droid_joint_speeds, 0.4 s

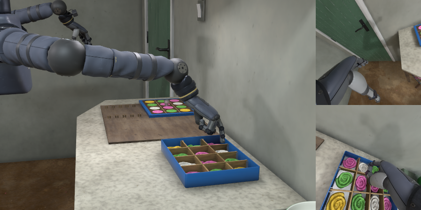R joints 86 65 -97 78 69 -57 46, 608 -488 68, -11 5 -99, 90 -41 -12, 0, tips 33 78 94, 29 109 122, 5 40 64, -10 37 59, -22 37 55. L joints 68 107 -48 126 79 -79 51, 380 480 265, 0 0 -100, -88 -48 0, 96, tips 15 12 123, 21 -106 124, 4 -106 125, -13 -107 122, -28 -104 102. Torso joints 642. Base. Camera 148 -1454 436, 31 92 -24, 95 -32 0

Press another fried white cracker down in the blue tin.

[-0.08, -0.05, -0.12, -0.08, -0.02, 0.19, 0.07, 1.00, 0.000, 0.000, 0.000, 0.000, 0.000, 0.000, 0.000, 0.000, 0.000, 0.000, 0.000, 0.000, 0.000, 0.000, 0.000, 0.00, 0.01, -0.02, 0.01, -0.01, 0.02, 0.01, 0.00, 0.000, 0.000, 0.000, 0.000, 0.000, 0.000, 0.000, 0.000, 0.000, 0.000, 0.000, 0.000, 0.000, 0.000, 0.000, 0.006, 0.000, 0.000, 0.000]
